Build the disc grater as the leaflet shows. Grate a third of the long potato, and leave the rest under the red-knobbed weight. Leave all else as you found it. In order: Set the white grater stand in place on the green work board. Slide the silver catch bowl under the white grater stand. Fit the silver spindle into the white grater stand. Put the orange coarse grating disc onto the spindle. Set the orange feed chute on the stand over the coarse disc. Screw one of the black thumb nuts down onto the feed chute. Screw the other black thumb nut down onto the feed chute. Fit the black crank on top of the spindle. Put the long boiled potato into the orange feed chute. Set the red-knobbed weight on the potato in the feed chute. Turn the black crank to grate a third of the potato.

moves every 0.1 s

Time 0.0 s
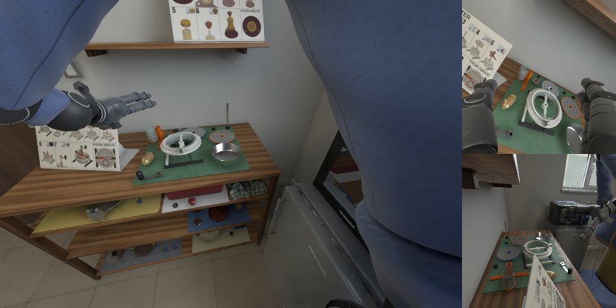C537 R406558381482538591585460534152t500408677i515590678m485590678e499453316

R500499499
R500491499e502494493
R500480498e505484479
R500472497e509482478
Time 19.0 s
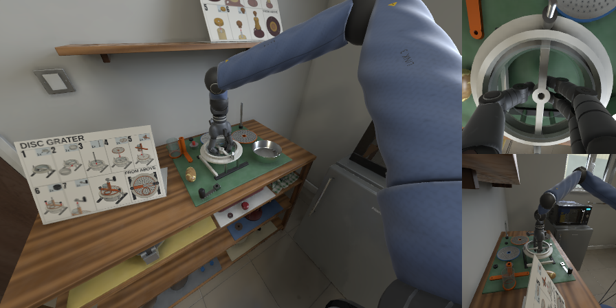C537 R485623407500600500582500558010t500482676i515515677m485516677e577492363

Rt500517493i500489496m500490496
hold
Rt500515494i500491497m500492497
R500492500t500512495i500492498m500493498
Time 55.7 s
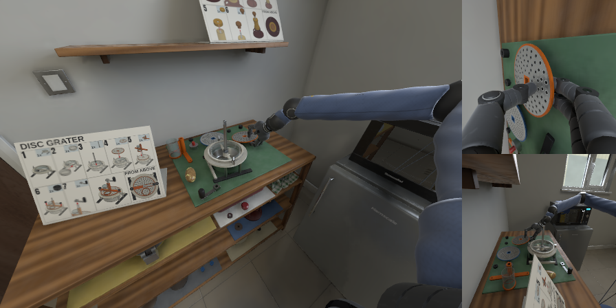C537 R527630454464571560537570439010t500484674i515517676m485518676e646535345

Rt500502500i500498500
Ri500498500
R500497499i500498500m500498500
Rt500501500i500498500m500498500
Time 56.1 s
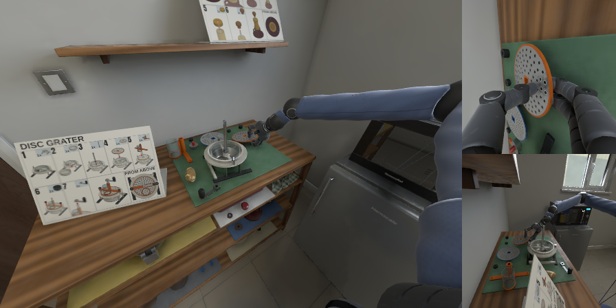C537 R527629454464571560537570439006t500486674i515515676m485515676e646535344

Ri500498500m500498500
Rt500502500i500498500m500498500
Rm500498500
R499498498503500501500t500507498i500494498m500493498
R499496498507500504500t500514494i500488495m500487495
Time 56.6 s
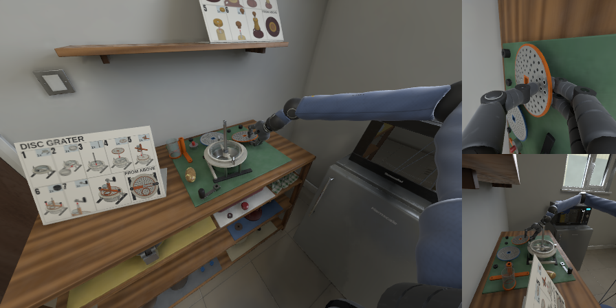C537 R527629454463570561537571440003t500488674i515513676m485514677e647536344

R500493497512500508500t500516492i500486494m500486494e522520483
R501491496517500510500t500516492i500485494m500486494e527528478
R502489495520500511500e527531476
R502486495520500512500i500487495e525532477
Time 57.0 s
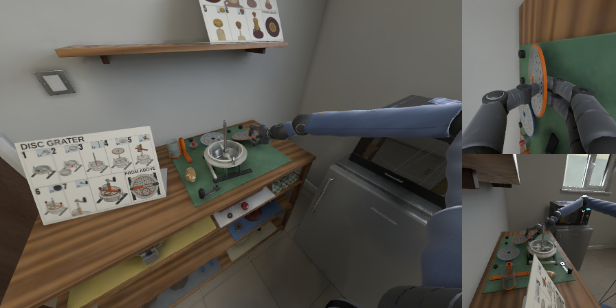C537 R527625453455549575526587458000t500490673i515510675m485511675e656545336

R502481494521499513500t500516492e519533481
R503476494521499513500i500489496m500488496e514528485
R504474493521500512500
R504468492521500512500
